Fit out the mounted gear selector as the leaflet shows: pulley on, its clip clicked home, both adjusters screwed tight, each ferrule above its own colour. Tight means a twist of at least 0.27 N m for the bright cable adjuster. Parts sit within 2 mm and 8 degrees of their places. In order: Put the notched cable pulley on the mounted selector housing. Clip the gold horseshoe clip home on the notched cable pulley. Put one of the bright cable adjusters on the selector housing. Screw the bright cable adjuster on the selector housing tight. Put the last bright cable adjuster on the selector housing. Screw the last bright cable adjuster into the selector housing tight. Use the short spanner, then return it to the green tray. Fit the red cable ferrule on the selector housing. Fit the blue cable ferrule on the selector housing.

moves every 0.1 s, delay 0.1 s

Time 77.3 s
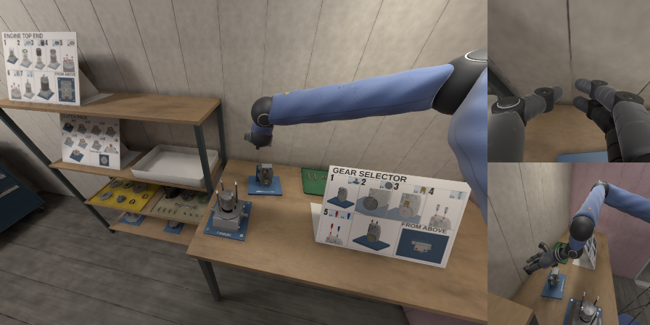C538 R522601430505554584598515484015t500480676i515518678m485518678e617517339

R530491480493523533500e535502481
R531490479492525533500e532487477
R531489479492526532500e532488476
R531490479492527532500e531483473
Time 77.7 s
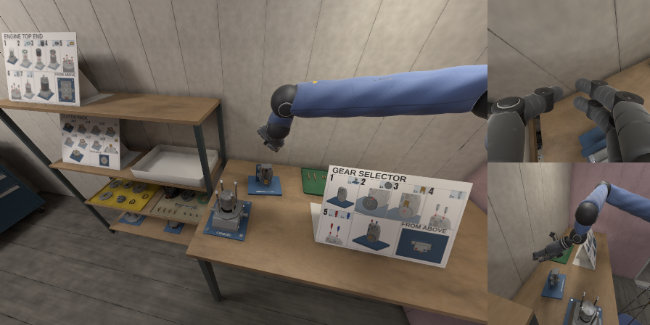C538 R534598421504564576570553452015t500480676i515518678m485518678e631516331

R533492480492529531500e530486473
R533491481491530530500e532497474
R533494482491531530500e530501475
R533496484491531528500e527492473
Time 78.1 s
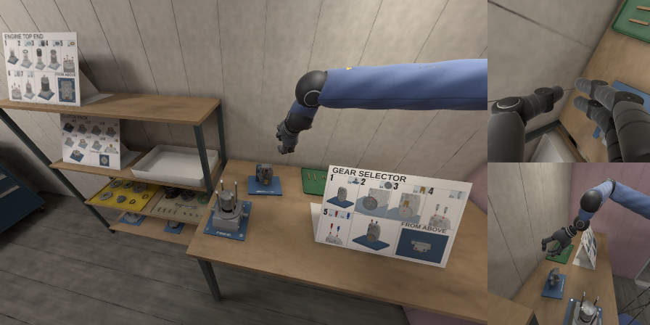C538 R549596413502574567515566426015t500480676i515518678m485518678e644512321

R533499487491532527500e525496475
R532501490491532526500e525509479
R533504493490533524500e524515482
R534506496490534523500e522517484
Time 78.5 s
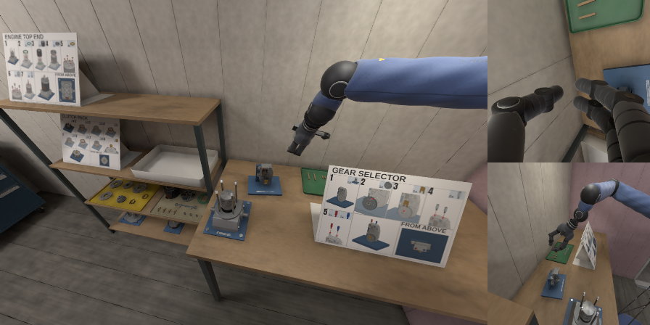C538 R563596408500582557455551427015t500480676i515518678m485518678e655511311

R534509497490536522500e517505484
R534511498490536521500e514501484
R534513500490537520500e513508488
R536517502490537518500e513519492
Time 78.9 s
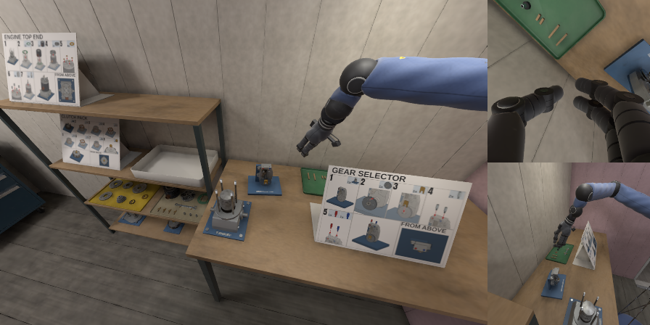C538 R578601407499590544411519458015t500480676i515518678m485518678e662513304

R537520504490537517500e511520495
R536524505490538516500e507509495
R537526506490539514500e504507498
R537527507490540513500e501506501
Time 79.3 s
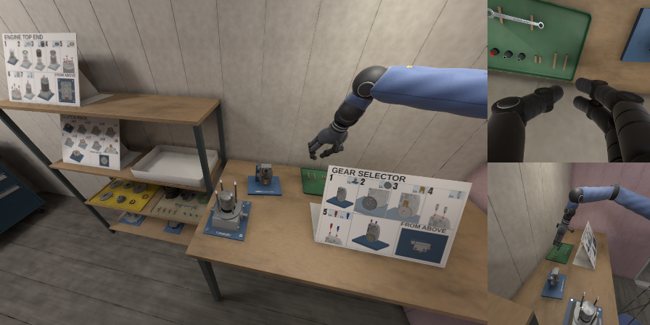C538 R593611409496595531401493511015t500480676i515518678m485518678e666519301

R537528507489540512500e499507504
R537528507489539510500e498513507
R537529506489539508500e496511509
R538530504489540507500e495511510
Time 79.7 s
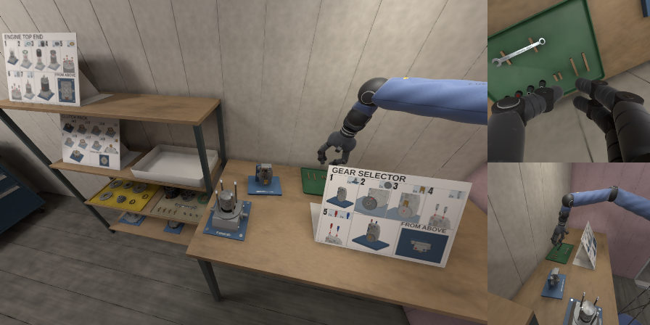C538 R610624412495598518426484565015t500480676i515518678m485518678e666522302

R535528502490538506500e496515510
R530527500491532504500e495514510
R520523501494522502500e493505510
R510519501497512500500e494506509
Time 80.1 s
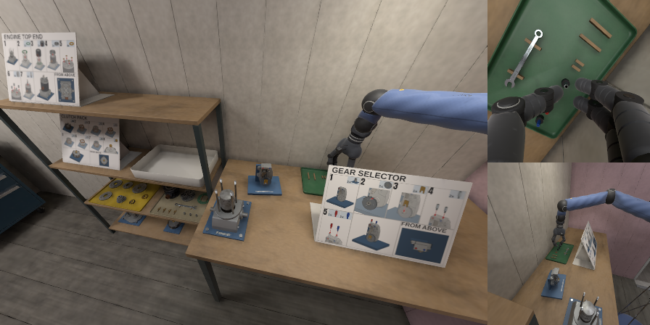C538 R624636412493600507469492595015t500480676i515518678m485518678e664526305

R503510500499505499500e497506505
hold
hold
hold
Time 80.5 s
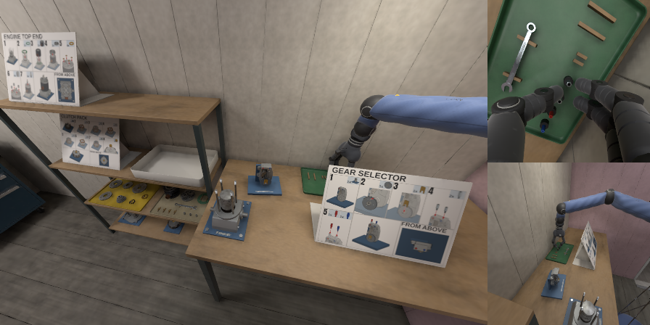C538 R626640413493600505476493597015t500480676i515518678m485518678e663527307

hold
hold
R498499500
R498498501
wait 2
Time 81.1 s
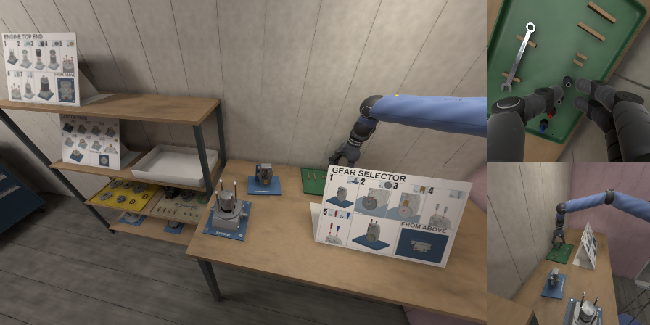C538 R626641413493600505476493597015t500480676i515518678m485518678e662527308

hold
R499505498
R498511498
R498512498
R499508499
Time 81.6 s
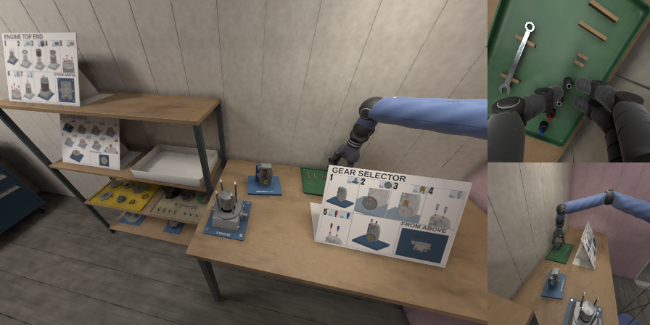C538 R626643413493600505476493597015t500480676i515518678m485518678e663529308

R499503499
hold
Rt500503500i500496500m500496500
Rt500504500i500495500m500495500
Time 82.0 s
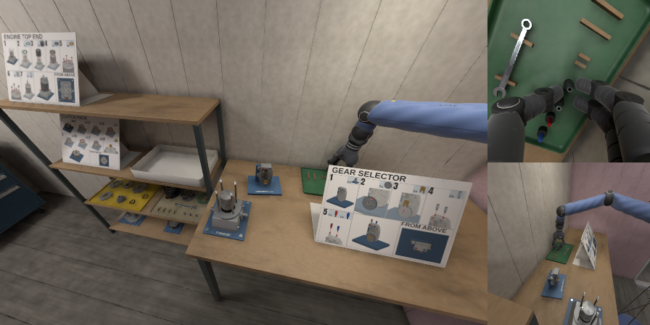C538 R626646413493600505476493597015t500480676i515518678m485518678e663530308

hold
Rt500504500i500495500m500495500
Rt500504500i500495500m500495500
Rt500504500i500495500m500495500
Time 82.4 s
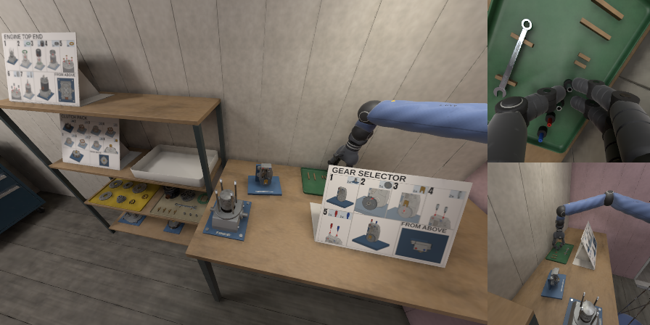C538 R626646413493600505476493597006t500485676i515514678m485513678e663530308

Rt500504500i500495500m500495500
Rt500501500i500499500m500499500
Rt500503498i500496498m500498498
Rt500506497i500494497m500496498
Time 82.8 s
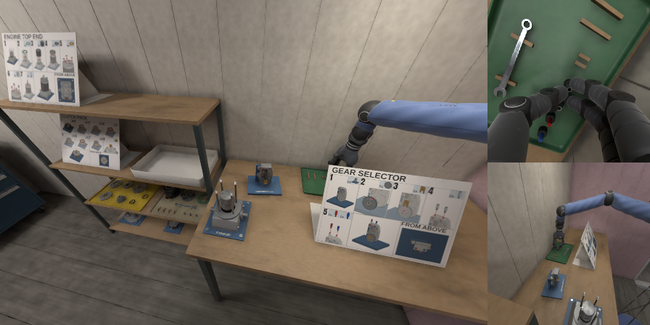C538 R626646413493600505476493597000t500487677i515511679m485508678e663530308

Rt500507497i500493497m500496498
Rt500507497i500493497m500496499
hold
Ri500492497
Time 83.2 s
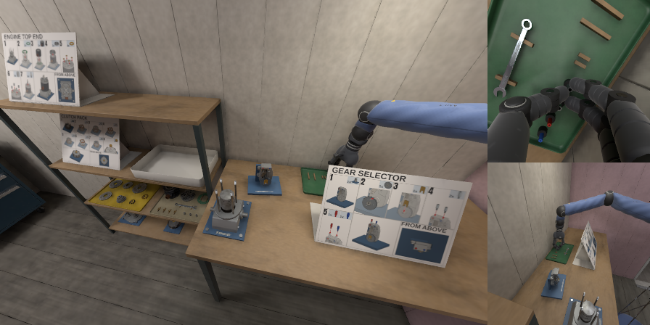C538 R626646413493600505476493597000t500489676i515510678m485505676e663530308

hold
Rt500506498
R499496499
R499493499
R499490499
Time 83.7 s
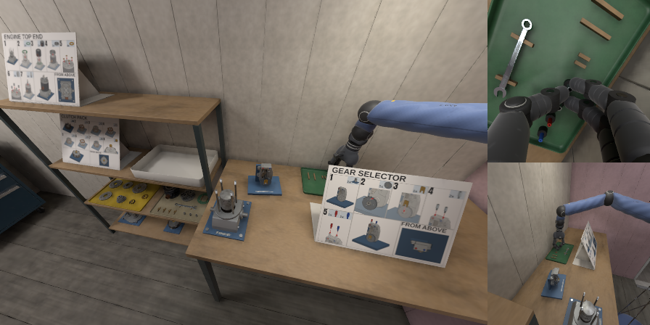C538 R626645413493600505476493597000t500489676i515510678m485504676e663530308

R499487500
R499484500
R499483500e498492500
R499488499
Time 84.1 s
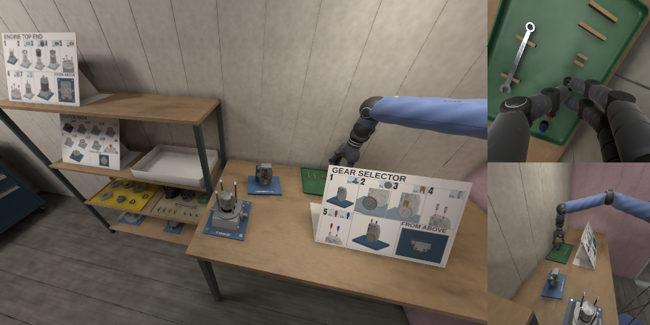C538 R626641413493600506476493597000t500489676i515510678m485504676e663528307

hold
hold
hold
R492493500504491499500
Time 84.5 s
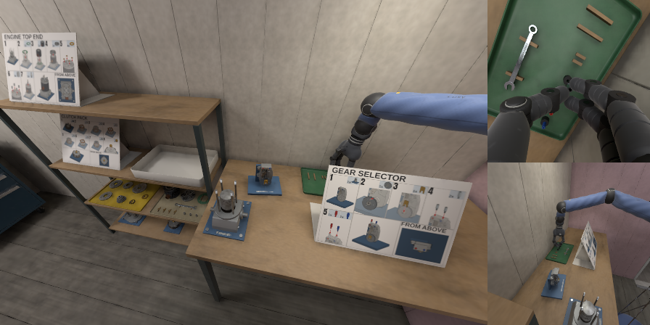C538 R626638413493600505476493597000t500489676i515510678m485504676e663526307

R485487502508480497500
R479480503511471495500
R476477504513465493500e503483490
R473475505514462491500e503480489
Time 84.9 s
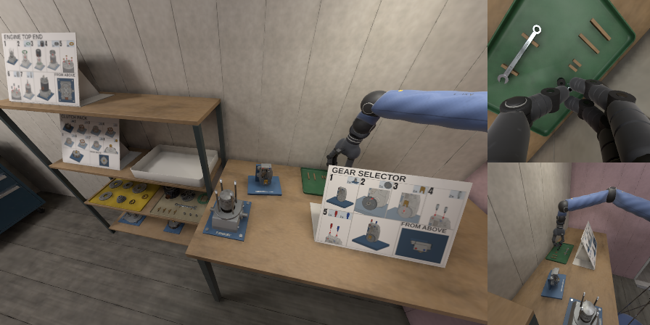C538 R621634414495599513452486587000t500489676i515510678m485504676e664523304

R472474505514461489500e502481490
R472475504514461487500i500491496m500498499e501483491
R472476504514461485500e500484492
R472475504514462483500e497481494
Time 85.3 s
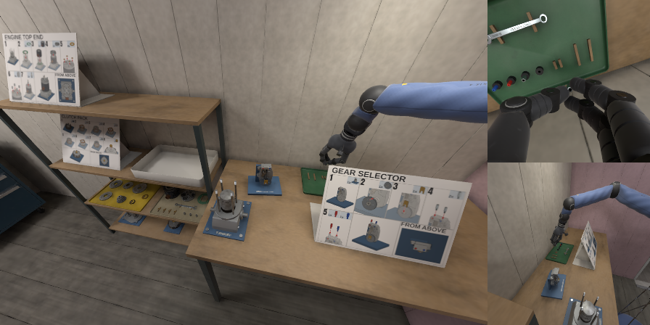C538 R610624417498595531412484544000t500489676i515510678m485504676e665513300

R472474505513463481500
R471476504512463479500
R471477504511464478500
R472478503510464477500e490481500
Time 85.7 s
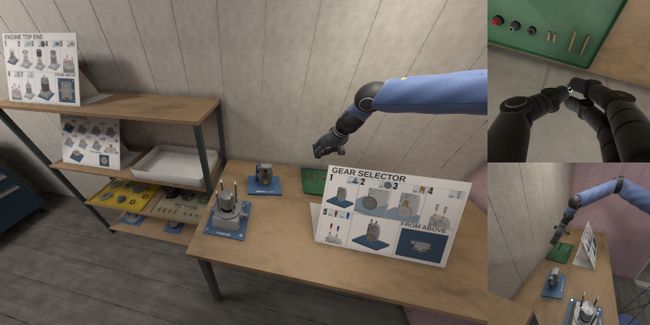C538 R599614419501588548401507489000t500489676i515510678m485504676e662504298

R473480501509465476500e488479501
R472480500507465474500e485478504
R472482499505466473500e483479506
R471485498504466473500e480478507
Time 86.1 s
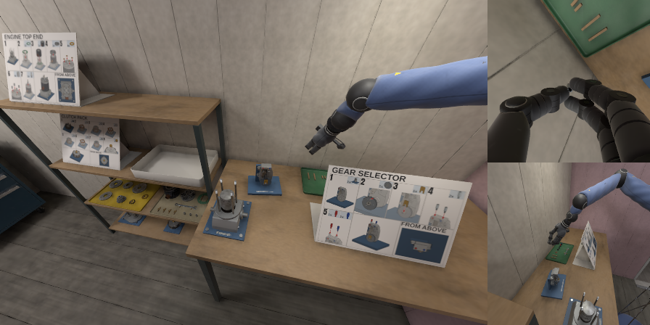C538 R588606421503580559427543446000t500489676i515510678m485504676e656495299

R473486497502467473500e485488507
R473487495500467472500e489496509
R474490494499467472500e484491509
R474491493497467472500
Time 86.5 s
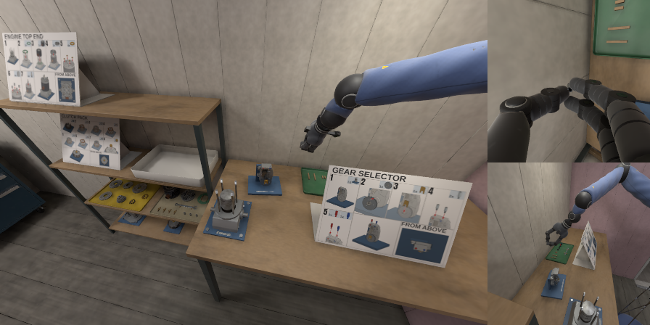C538 R577600420504577564483563424000t500489676i515510678m485504676e649488302

R473493491495467473500
R473494490494466474500
R474496489492465474500e484494510
R476497489491465475500e485497511
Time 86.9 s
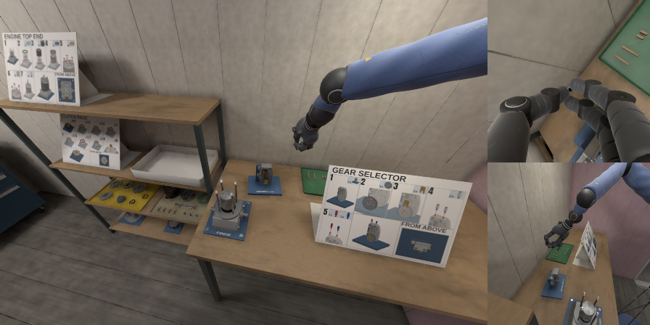C538 R566598417504579561544553428000t500489676i515510678m485504676e638479306

R476500488490466477500e480491509
R476501487489465479500e475486508
R475502485487463480500e474485508
R476503484486462482500e474487508
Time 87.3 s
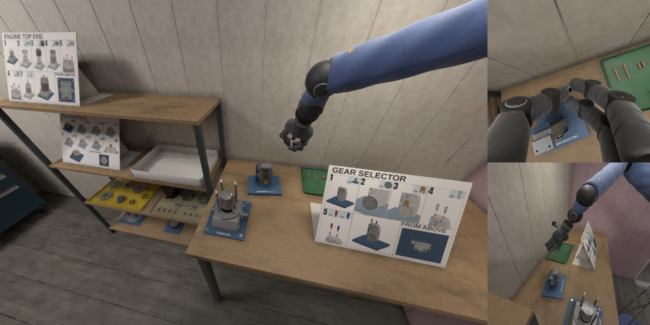C538 R556598411504586551588521458000t500489676i515510678m485504676e629474309

R477504484486462484500e474489508
R477504485487462486500e474491508
R477504485487461487500
R477504485487460489500
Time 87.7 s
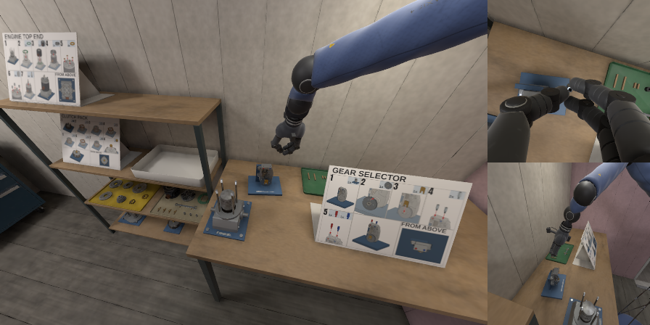C538 R547600404502594535599494510000t500489676i515510678m485504676e618468312

R476504484487460491500
R477505485487461493500e471494509
R479506486488464494500
R485510490492474497500
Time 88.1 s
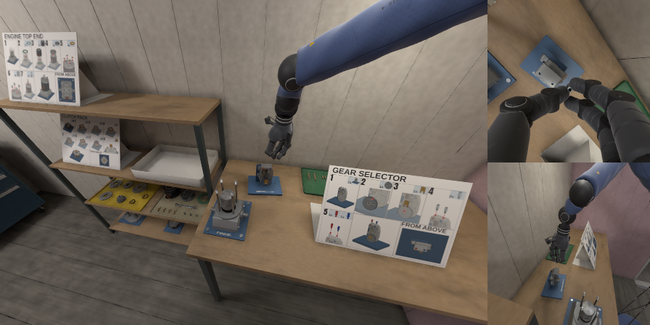C538 R538603398501598517575488565000t500489676i515510678m485504676e606464315

R491512494495485499500
R497510497498493500500
hold
R499499499500500500500
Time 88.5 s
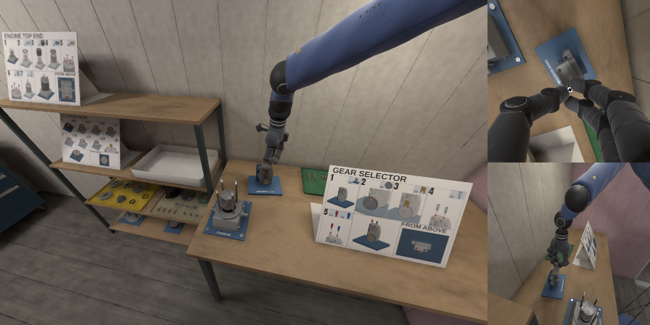C538 R534607395500600509555492583000t500489676i515510678m485504676e600465318

hold
R498499499
R500502498
R502505497501500500500
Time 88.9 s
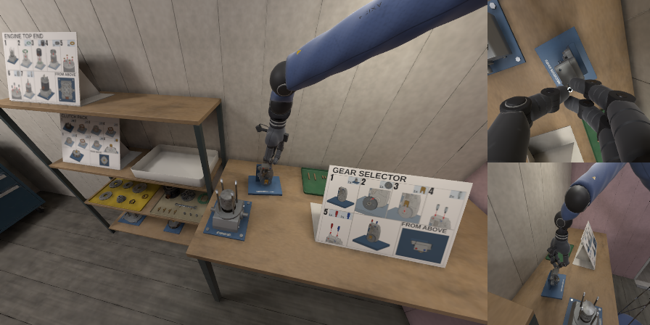C538 R534607395500600509555493583000t500489676i515510678m485504676e600465318

hold
hold
hold
hold
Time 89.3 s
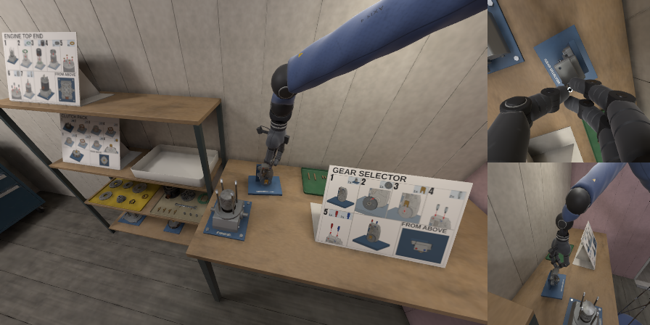C538 R535609394500600510555492583000t500489676i515510678m485504676e601465318

R499501500
R500502500
R499502499
R499502499
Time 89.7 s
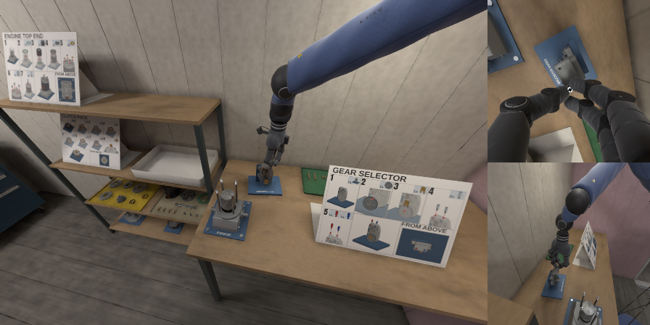C538 R535610394500600510555492583000t500489676i515510678m485504676e601466318

R499502499
R499502499
hold
hold
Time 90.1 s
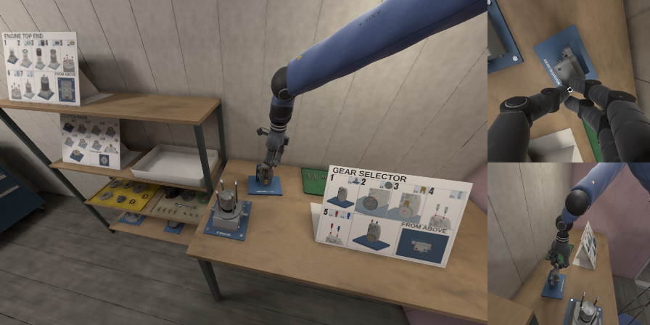C538 R535611394500600510555492583000t500490676i515510678m485504676e601466319

R498500499500513500500
R497500498500528500500
R496500498500540500500
R495500498500547499500e495513513
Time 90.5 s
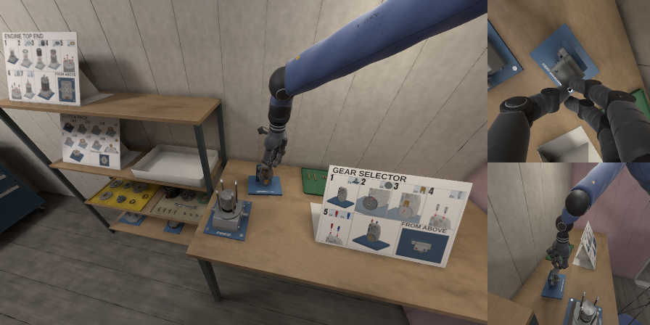C538 R534611394502600510575492566000t500489676i515510678m485504676e602468320

R495500498499550499500e493514514
R495500499499552500500e494516514
R495501500500553500500
R496500500500554499500
